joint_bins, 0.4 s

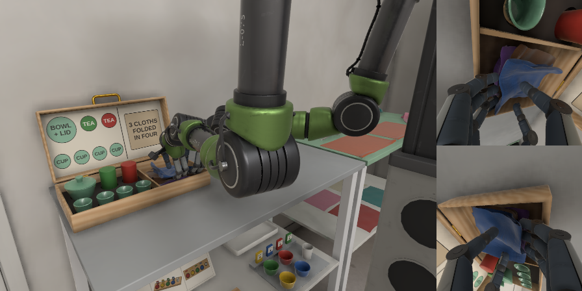R joints -33 5 84 -41 -37 -115, 574 41 916, 37 22 -90, -93 12 -35, 34, tips 0 -27 145, 12 25 146, -12 25 146. L joints -14 -5 96 -19 -30 -146, 569 106 920, 38 -17 -91, 93 10 36, 35, tips 0 26 145, 12 -25 147, -12 -25 147. Torso joints 768. Base. Camera -186 505 1290, 75 -58 -32, -62 -79 -1

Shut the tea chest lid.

130 122 143 137 122 116 74 128 128 128 128 128 128 128 128 128 129 124 140 134 121 121 75 128 128 128 128 128 128 128 128 128 128 128 128 128
